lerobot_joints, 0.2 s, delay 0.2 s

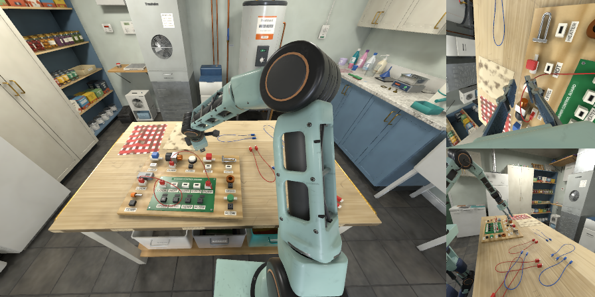R joints -4 34 39 106 -72 36 -28, 571 290 161, 54 7 -84, -73 -46 -51, 26. Torso joints 416. Base. Camera 3 140 678, 73 5 -68, 6 -100 0
{"j1.pos": -4.3, "j2.pos": 33.5, "j3.pos": 39.4, "j4.pos": 105.9, "j5.pos": -71.7, "j6.pos": 36.2, "j7.pos": -28.1, "grip.pos": 19, "t1.pos": 416.0, "forward.pos": 0.0, "left.pos": 0.0, "turn_left.pos": 0.0}

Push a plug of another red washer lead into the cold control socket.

{"j1.pos": 4.7, "j2.pos": 31.7, "j3.pos": 37.1, "j4.pos": 106.8, "j5.pos": -64.0, "j6.pos": 28.3, "j7.pos": -17.8, "grip.pos": 19, "t1.pos": 416.0, "forward.pos": 0.0, "left.pos": 0.1, "turn_left.pos": 0.0}
